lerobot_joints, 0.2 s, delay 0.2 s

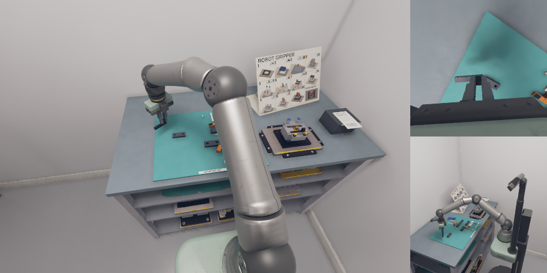R joints -4 48 33 72 -26 67 3, 625 240 104, 0 0 -100, 58 -82 0, 11. Torso joints 531. Base. Head -9 49. Camera 10 138 660, 65 -10 -75, -15 -99 0
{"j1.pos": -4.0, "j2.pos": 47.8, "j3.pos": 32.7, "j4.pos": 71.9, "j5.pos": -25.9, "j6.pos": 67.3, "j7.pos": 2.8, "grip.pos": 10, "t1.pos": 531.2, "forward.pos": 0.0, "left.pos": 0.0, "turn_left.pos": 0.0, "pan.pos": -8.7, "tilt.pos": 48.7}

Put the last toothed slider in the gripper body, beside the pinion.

{"j1.pos": 1.4, "j2.pos": 38.2, "j3.pos": 29.0, "j4.pos": 77.5, "j5.pos": -18.8, "j6.pos": 69.2, "j7.pos": 26.8, "grip.pos": 0, "t1.pos": 531.7, "forward.pos": 0.0, "left.pos": 0.1, "turn_left.pos": 0.0, "pan.pos": -8.8, "tilt.pos": 48.7}
